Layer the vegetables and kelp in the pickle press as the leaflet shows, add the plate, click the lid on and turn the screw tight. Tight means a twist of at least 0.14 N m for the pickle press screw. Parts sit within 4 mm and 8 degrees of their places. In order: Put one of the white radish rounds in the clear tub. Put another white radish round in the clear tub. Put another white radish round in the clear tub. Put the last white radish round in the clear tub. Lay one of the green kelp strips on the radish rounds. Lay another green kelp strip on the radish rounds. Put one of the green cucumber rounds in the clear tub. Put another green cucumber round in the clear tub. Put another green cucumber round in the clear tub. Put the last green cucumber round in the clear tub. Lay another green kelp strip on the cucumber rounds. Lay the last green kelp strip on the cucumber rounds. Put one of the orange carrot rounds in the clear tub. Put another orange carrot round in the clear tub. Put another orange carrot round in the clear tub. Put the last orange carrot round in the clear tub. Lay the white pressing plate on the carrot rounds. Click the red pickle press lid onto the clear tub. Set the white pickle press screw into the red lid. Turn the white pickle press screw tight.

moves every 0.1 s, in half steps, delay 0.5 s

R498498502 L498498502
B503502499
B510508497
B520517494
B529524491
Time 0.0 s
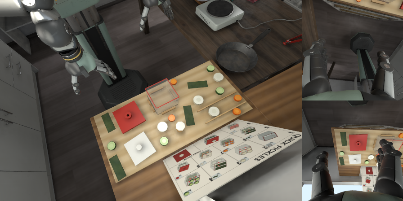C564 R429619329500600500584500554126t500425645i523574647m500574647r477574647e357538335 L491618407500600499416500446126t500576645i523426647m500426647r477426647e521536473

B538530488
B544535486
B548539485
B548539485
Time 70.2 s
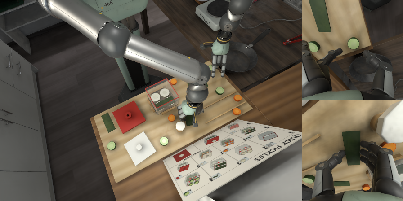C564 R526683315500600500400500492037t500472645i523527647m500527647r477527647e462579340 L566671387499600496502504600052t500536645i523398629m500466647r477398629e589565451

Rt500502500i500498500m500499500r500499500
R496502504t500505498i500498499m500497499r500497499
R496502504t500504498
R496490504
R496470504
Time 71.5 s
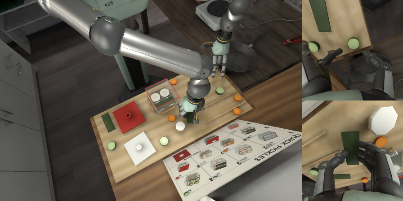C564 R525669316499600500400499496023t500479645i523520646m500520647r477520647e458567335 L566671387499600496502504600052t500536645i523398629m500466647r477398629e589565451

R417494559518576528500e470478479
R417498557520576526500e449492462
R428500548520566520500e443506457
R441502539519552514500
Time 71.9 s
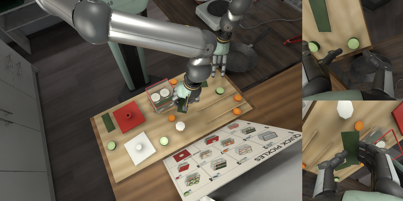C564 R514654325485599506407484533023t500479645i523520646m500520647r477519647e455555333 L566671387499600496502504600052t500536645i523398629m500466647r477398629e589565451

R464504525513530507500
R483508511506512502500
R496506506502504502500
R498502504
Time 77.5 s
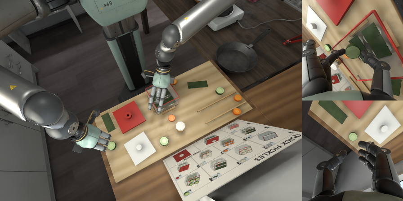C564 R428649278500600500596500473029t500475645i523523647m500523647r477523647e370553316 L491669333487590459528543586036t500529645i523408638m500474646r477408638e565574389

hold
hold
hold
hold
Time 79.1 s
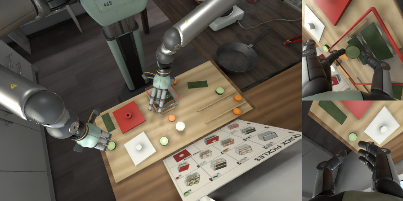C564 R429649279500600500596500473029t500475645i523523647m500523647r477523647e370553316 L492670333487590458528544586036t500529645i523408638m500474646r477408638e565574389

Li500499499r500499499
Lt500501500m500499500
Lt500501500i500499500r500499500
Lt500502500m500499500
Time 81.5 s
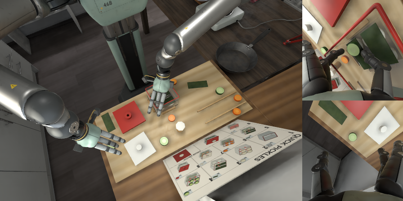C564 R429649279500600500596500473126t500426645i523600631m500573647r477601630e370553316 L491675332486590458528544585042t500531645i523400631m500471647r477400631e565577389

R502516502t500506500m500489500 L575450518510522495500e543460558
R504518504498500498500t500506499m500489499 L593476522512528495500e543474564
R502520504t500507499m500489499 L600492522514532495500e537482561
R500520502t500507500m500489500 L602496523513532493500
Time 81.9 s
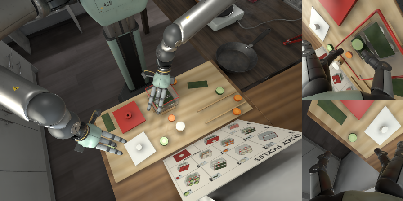C564 R429652279501600500596499473107t500437645i523602629m500561647r477602629e370555315 L492661332485590459529544585049t500534645i523400631m500467647r477400631e567566391

R500522502500500498500t500508500m500489501 L600496522513532491500
R500520502t500509500m500495501 L600498524513532491500
R498520502t500509500m500495500 L600498522511532489500e510484525
R500520502t500509500m500496500 L600500524511532489500e505482516
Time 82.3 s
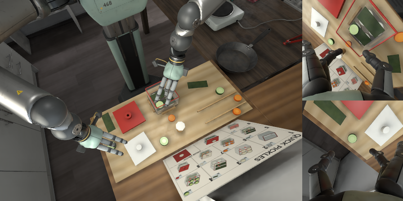C564 R429656279502600499596498473086t500444645i523602629m500548647r477602629e369557315 L509652336482593469546536581051t500535645i523400631m500466647r477400631e577559405

R500518502t500509500 L598500522511532489500e501482510
R500516504t500509500 L598506522509532487500e500486506
R500512502t500502499i500499501m500494499r500499501 L595520522507530487500e500494502
R500512502i500501500m500499500r500501500 L591538522507530487500e500506496
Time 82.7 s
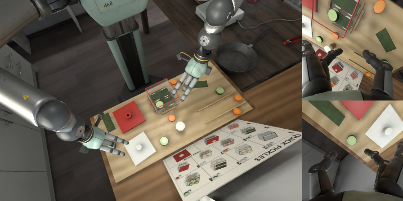C564 R429661279503600500596497473068t500452645i523602629m500538647r477602629e369560315 L532652341483597482567525570051t500536645i523400631m500466647r477400631e581556414

R500510502t500502500 L577558518505526488500e499520488
R500508502t500503500m500502500 L561572513505520490500e496530478
R500506502 L539562511502512494500e496528480
R500504502 L518540505500506496500
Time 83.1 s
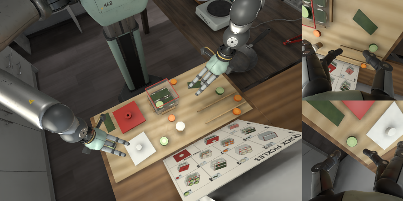C564 R429665279503600499596497473055t500462645i523602629m500534647r477602629e370561314 L554653345489599493584513553051t500536645i523400631m500466647r477400631e582553417

R498502502r500502498 L506520504
L500508502
R498500504 L498500502
hold
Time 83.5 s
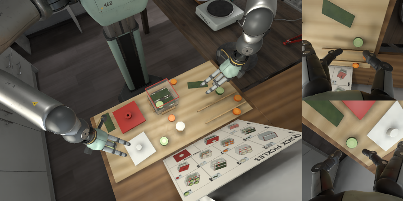C564 R429668279503600499596497473052t500463645i523603629m500533647r477601630e371562314 L570667349495600499592505538051t500536645i523400631m500466647r477400631e582558415

hold
hold
hold
hold
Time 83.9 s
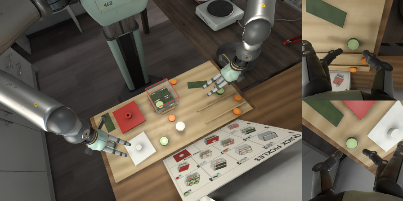C564 R429668279503600499596497473052t500464645i523603629m500534647r477601631e371563314 L572671349496600499593504537051t500536645i523400631m500466647r477400631e582560414

R498498500 L498498502
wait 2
R500506504
R500514506498502500500
R500528504
R500538504
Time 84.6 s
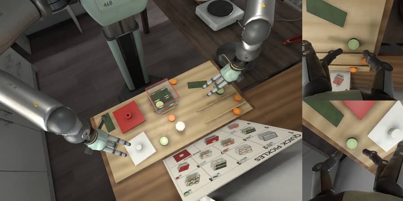C564 R429668279503600499596497473052t500464645i523603629m500534647r477601631e371563314 L572671349497600499593504537051t500536645i523400631m500466647r477400631e582560414

R500544502
R500544502
R500532502
R500518502
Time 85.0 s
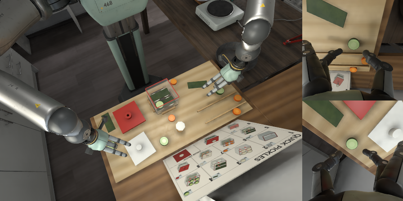C564 R429671279503600499596497472052t500464645i523603629m500534647r477601631e371565314 L571671349497600499593504537051t500536645i523400631m500466647r477400631e582560414

R500506502
hold
hold
R500502504
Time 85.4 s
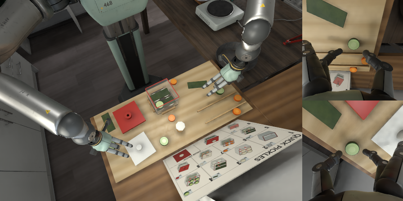C564 R429681279503600499596497472052t500464645i523603629m500534647r477601631e373570313 L571671349497600499593504537051t500536645i523400631m500466647r477400631e582560414

R500506504t500502500m500498500r500502498e510498499
R500504504t500505500m500495500
Rt500508500m500491500
Rt500511500m500489500r500502498
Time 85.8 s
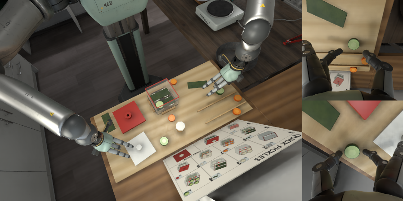C564 R429682279503600499596497472052t500464645i523603629m500534647r477601631e373570313 L571671349497600499593504537051t500536645i523400631m500466647r477400631e582560414

R500502502500500498500t500511500m500495500
Rt500505500m500495500
Rt500502499i500498502m500495498r500501499
Rt500502499i500495504m500494498r500499501
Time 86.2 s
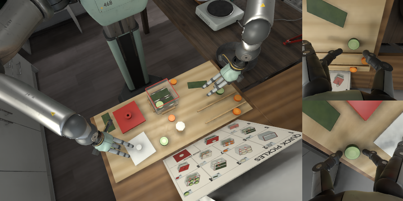C564 R429683280503600499596497472048t500465645i523603629m500531647r477601631e374570313 L571671349497600499593504537051t500536645i523400631m500466647r477400631e582559414

R502500502t500504499i500494505m500493498r500498502
R500488502t500505499i500495504m500495499r500498502
R500470502i500494504
R507442509
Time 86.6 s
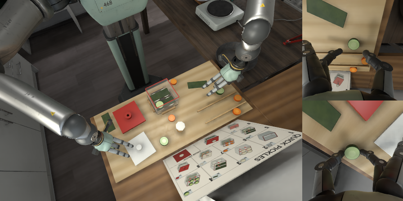C564 R429683280503600499596497472038t500470645i523603629m500525647r477600631e374570313 L571671349497600499593504537051t500536645i523400631m500466647r477400631e581560414

R516420519498500496500i500495504r500499501
R532412531499500494500
R543416540499500494500e498462504
R552422547499502492500e506464502
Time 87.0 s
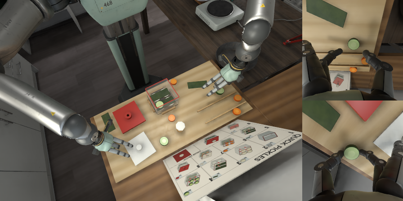C564 R429681280503600499596497472037t500469645i523597633m500524646r477598634e373568313 L572671349497600499593504537051t500536645i523400631m500466647r477400631e582560414

R560430551499502490500
R565444558497500490500
R569460562497500488500i500501499
R573478564497502488500
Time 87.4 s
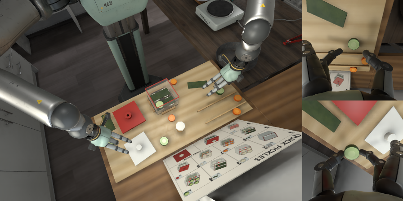C564 R435665284507600497596493472037t500470645i523592637m500524646r477596635e369561315 L571671349497600499593504537051t500536645i523400631m500466647r477400631e582560414

R575494564497502488500e543500488
R577500567497500488500i500499501e547498488
R579498569497500486500
R577498569497502486500
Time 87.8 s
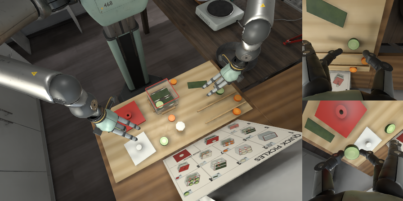C564 R449651295514599495595485472037t500470645i523592638m500524646r477596635e371556315 L572671349497600499593504537051t500536645i523400631m500466647r477400631e582560414

R575498566495502486500i500501499
R575504568495500486500e567510492
R575510566497500486500e573514494
R571526562497502488500i500499500e577526496
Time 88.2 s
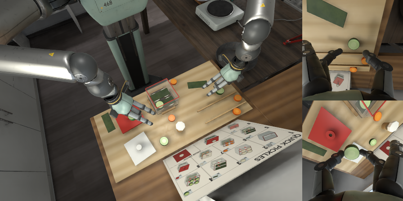C564 R466650309523597492593475471037t500470645i523592638m500524646r477596635e381557312 L572671349497600499593504537051t500536645i523400631m500466647r477400631e582560414

R567544558497502488500e576544498
R554562549497500490500e564558499
R541570540497500492500e552560504
R522556524499500494500e530542502
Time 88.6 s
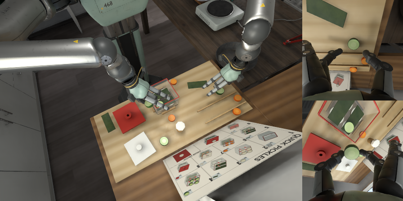C564 R483650323533594489589465471037t500470645i523592637m500524646r477596635e395559310 L572671349497600499593504537051t500536645i523400631m500466647r477400631e582560414

R509534511e512528503
R500516504
hold
hold
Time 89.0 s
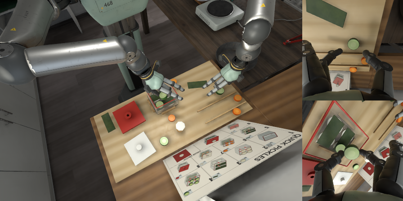C564 R497661335540591487586458471037t500470645i523591638m500524646r477596635e410569311 L572671349496600499593504537051t500536645i523400631m500466647r477400631e582560414

R498498500
hold
hold
hold
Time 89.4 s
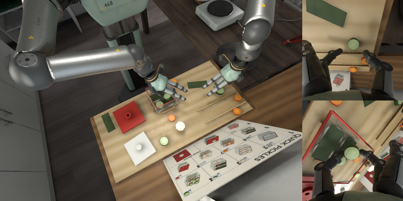C564 R500668337541590486585456471037t500470645i523591638m500524646r477596635e412573311 L572671349496600499593504537051t500536645i523400631m500466647r477400631e582560414

hold
hold
R496498500
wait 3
R502502500498502500500 L498508502
R506508500498504500500 L498522502e500522494
R508518501500504500500 L500540502e502536494
